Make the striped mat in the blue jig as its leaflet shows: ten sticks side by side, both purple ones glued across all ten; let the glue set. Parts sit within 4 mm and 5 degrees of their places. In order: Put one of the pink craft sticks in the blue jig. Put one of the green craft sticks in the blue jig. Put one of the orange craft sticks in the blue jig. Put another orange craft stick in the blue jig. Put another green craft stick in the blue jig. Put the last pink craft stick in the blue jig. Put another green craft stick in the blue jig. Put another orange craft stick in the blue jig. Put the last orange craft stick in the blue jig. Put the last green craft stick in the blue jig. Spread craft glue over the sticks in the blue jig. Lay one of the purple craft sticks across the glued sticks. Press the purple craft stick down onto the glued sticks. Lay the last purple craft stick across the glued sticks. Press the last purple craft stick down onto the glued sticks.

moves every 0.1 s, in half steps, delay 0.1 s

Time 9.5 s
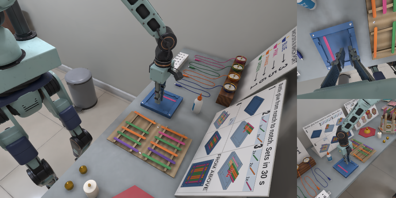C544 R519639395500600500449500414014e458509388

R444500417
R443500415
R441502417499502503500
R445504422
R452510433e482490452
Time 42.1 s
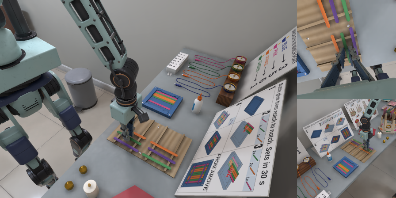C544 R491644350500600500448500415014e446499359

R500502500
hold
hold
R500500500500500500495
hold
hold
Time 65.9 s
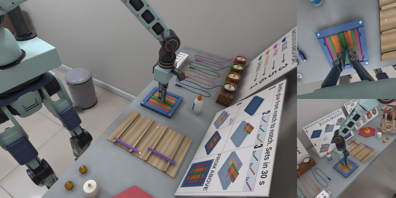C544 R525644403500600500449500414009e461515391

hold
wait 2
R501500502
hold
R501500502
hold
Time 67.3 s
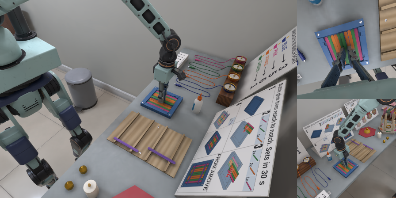C544 R525644403499600499449498414009e461516392

hold
hold
R502500499500500500505
hold
R500500500
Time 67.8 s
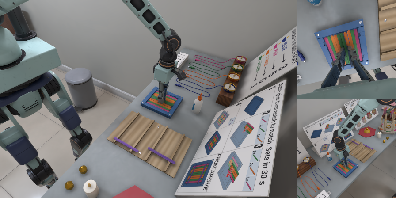C544 R525644402499600498449498414014e461516392

hold
R501494502
R500484500
R500470500
R500460500
R500466500
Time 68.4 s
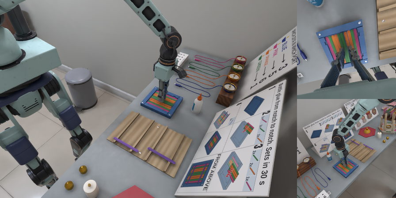C544 R525640403499600498449498414014e460514392

R498484501
hold
R500500500
hold
hold
R497522495502500499516
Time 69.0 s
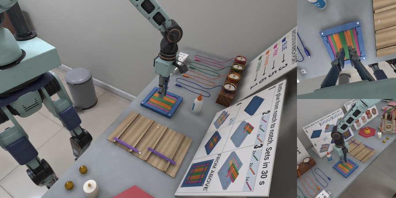C544 R525636403499600498449498414014e459511392

R495540489503500498500
R496532491
R499510498
R499500503
hold
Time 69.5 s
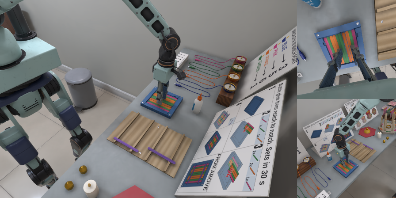C544 R524642401500600500449500414030e460513391

hold
hold
R500502500
R500506500
R500510500
R500510500
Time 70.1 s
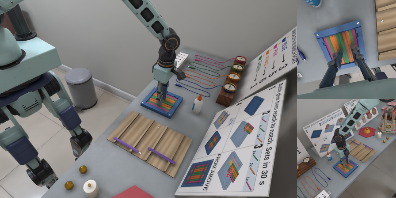C544 R524642401500600500449500414030e460514391

hold
hold
hold
R498500497
R497500495
R498500494
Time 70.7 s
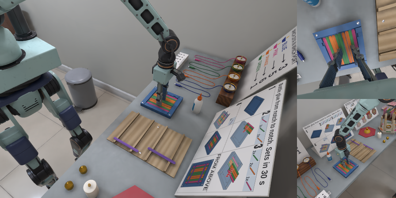C544 R524643401500600500449500414030e461514391

hold
R499500498
hold
R500488500
R501478502
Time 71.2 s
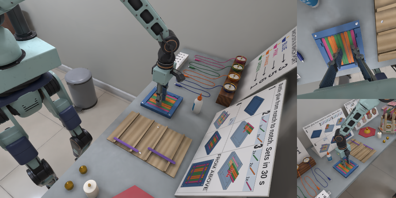C544 R524643400500600500449500414030e460514390

hold
R499496503
hold
R500500500
hold
hold
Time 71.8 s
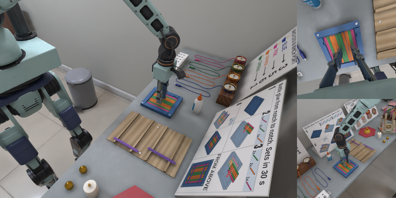C544 R524640401500600500449500414030e459512390

hold
R499500498
hold
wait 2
R514494500491506490530
R532488500478512479500
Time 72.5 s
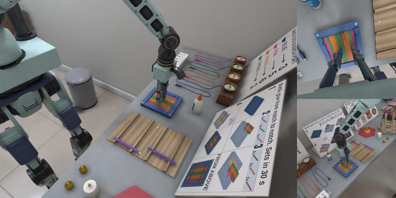C544 R524641400501600499448499414030e459512390

R545484506469514468500
R554484505464518461500
R558486504460520459500
R560488503459520458500
R562488506459518458500
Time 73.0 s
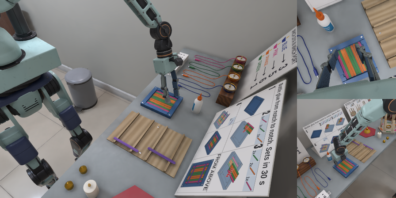C544 R537638401528591468434493425060e454513417

R562488506458518456500
R562492509458520456500
R560496510461518456500
R550502510465514463500
R536506507473510470500
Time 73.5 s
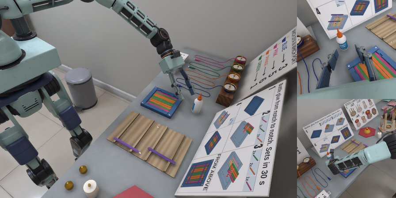C544 R552636402547559434420497440060e446543446

R519506504485506481500
hold
hold
hold
R510514483
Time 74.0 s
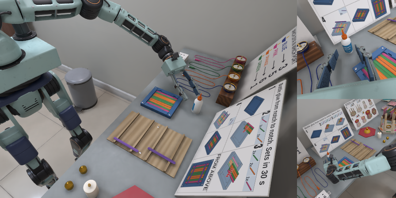C544 R556637403549547427417500444060e446560447

R518528466
R523530455
R524520457
R521508467
R515504475
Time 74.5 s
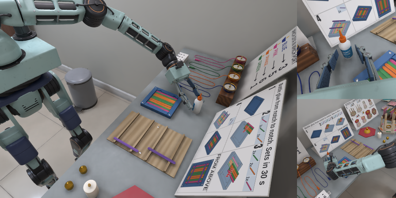C544 R561643393549547427417500444060e450565441

hold
R502500496
hold
hold
R500500500498500501470
hold
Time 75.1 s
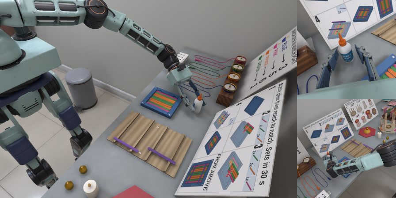C544 R563643391550547427417500444060e452566438

R500500500500500500500
R500500500
hold
hold
R500496500
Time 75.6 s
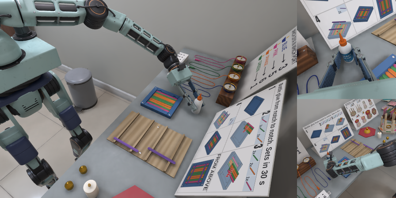C544 R563643391549547427417500444035e452566438

R500478500500500500494
R500460500498498501500
R495454503489492512500
R489458505477484527500
R485466506464476543500
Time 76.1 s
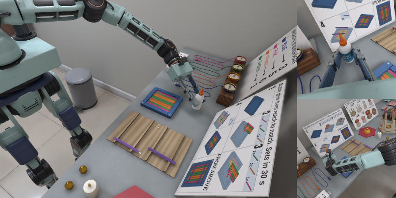C544 R562635392550546427420491440034e451560441

R480472506455470555500
R477476508446466563500
R474480508442466568500
R474484508440466572500
R475488510441468574500
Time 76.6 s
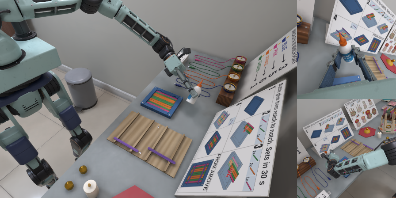C544 R556628394550538422463428441034e448553445

R474490508439470575500
R474490508441472576500
R474494508441474576500
R474496508442474578500
R474502508442478578500
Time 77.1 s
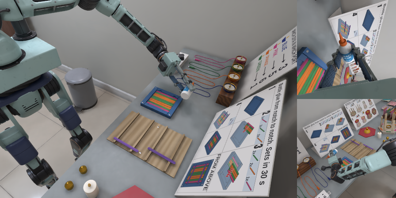C544 R549626396550528418538408491034e446551447

R474504508443480577500
R476508507446482573500
R476512507449484568500
R482520505459490554500
R488524503471494539500
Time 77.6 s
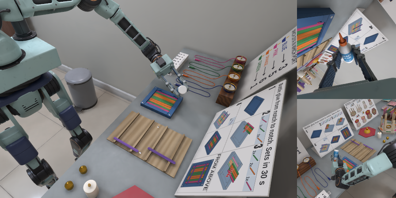C544 R542628398549519415583459538034e445553448

R494516502486496522500
R498506501
hold
hold
R496514493
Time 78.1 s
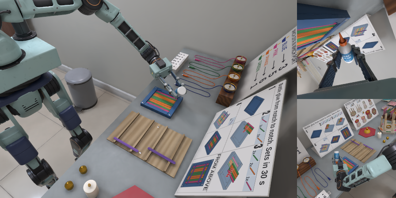C544 R541631398548518414586475544034e446557448

R491526490
R493526490
R498518497
R500510500
R500508500
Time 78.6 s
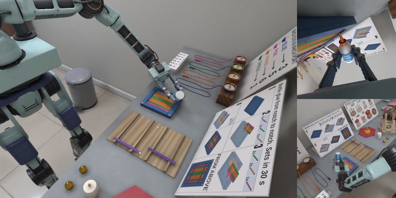C544 R540636397548518414586475543034e446560447

hold
hold
R494500492
R490498482
R488498479
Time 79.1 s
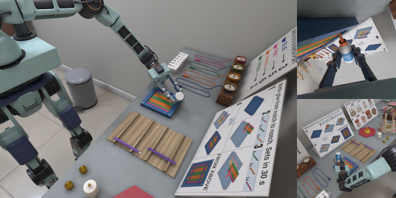C544 R539637395548518414586474543034e446560447

R488496479
R488498479
R488498479
R487500480
R487498480
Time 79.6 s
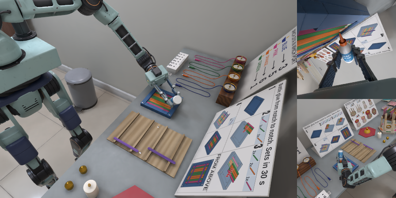C544 R536636390549518414586474544034e445557448

R488498479
R488500479
R487500477
R488498479
R488500479
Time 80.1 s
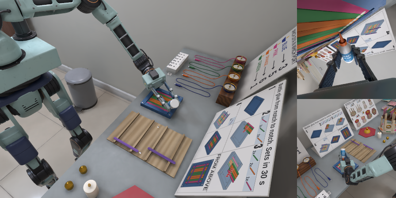C544 R532636384548518414586474544034e444555449

R487500480
R488500479
R488498479
R488498479
R488498482
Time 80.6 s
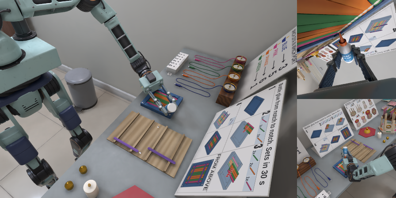C544 R529636378548518414586475544034e444554450

R492494488
R493490500
R471486522
R443488541
R428498551
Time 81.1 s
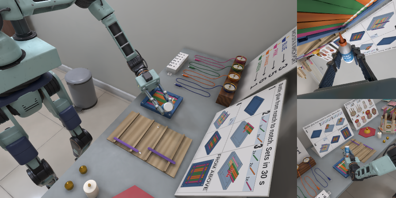C544 R524634379549518415586475544034e441551452

R432510546497502499500
R459514528
R488512511
R506508508
R510504515
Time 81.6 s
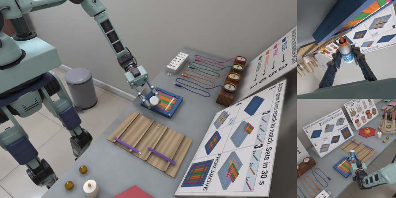C544 R512636387548517414586475543034e433550459

R511500519
R512500521
R513500520
R513500520
R513500520
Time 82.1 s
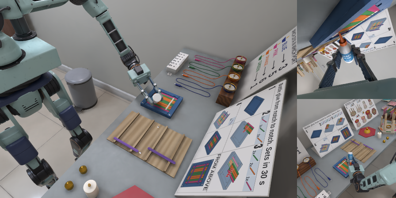C544 R516636393548517414587475543034e435551458

R513500523
R513500523
R512500521
R511500519
R512500521
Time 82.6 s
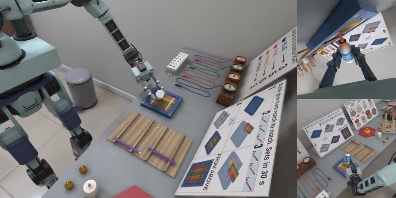C544 R519636399548517414587475543034e436552457

R512500521
R512500521
R513500520
R513500520
R512500521
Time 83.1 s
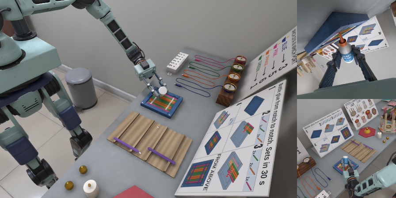C544 R522636404548517414587475543034e437554457

R512500521
R506494513
R499488503
R490476500
R483470497
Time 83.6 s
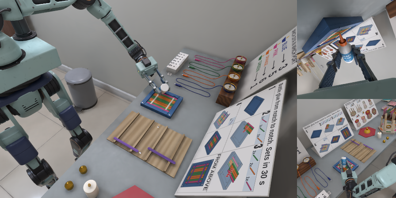C544 R524635407548517414586475544034e437554456

R487478499
hold
R500500500
hold
R501500494
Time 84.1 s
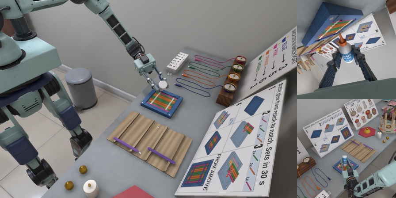C544 R522631407548517414586475543034e435549458

R509504460
R517510426
R521512406
R519512407
R519510407
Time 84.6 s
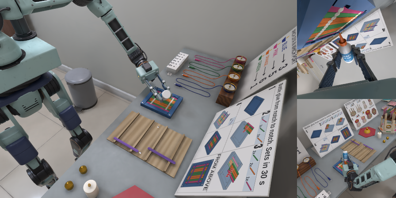C544 R526633391548517414587475543034e439550455

R518512416
R512512446
R504512481
R499504498
R496500498
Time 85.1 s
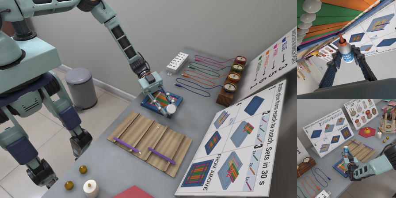C544 R529636377548517414586475543034e444554450

R497500499
R502500506
R507500510
R507500510
R503494505
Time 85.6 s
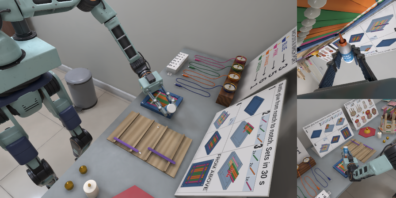C544 R529636378548517414587475543034e444554450

R499488503
R493476504
R487470506
R490478507
hold
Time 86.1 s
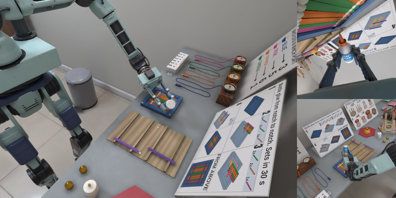C544 R528631379549517414586475544034e443550451

hold
hold
R511486505512502485500
R522476512524506467500e497484502
R530478516536510449500e498488501
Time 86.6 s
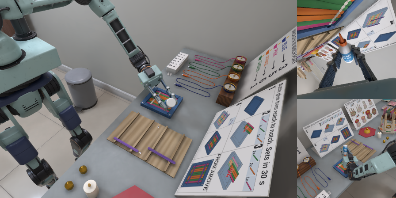C544 R529629380549518414585465541034e442548451

R534484515544514436500e498494501
R539490512551516429500e500498500
R539496512558518425500
R539500512558520422500
R539500512558522422500
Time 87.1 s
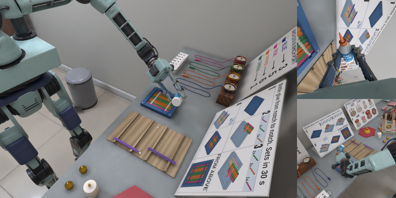C544 R539626384549527417547412499034e442546451

R539504512558524425500
R541506511559528424500
R540510509558530425500
R539512512559530426500
R539514512559532426500
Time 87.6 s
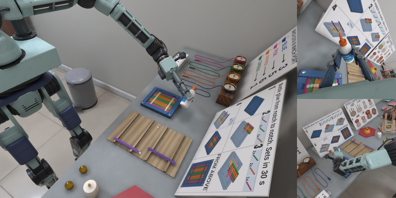C544 R550628386549536421474419447034e445549449

R538518510560534428500
R538524510554534434500
R536526514551532439500
R531530513540526451500
R525534515530518465500
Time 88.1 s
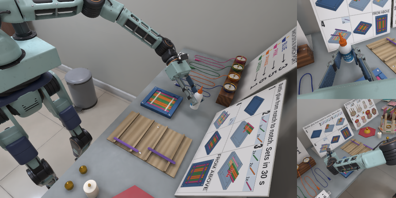C544 R560634390549545426422485439034e449556443

R514536510515510483500
R504534502
R500530500
R500518500500498500500
R500508500
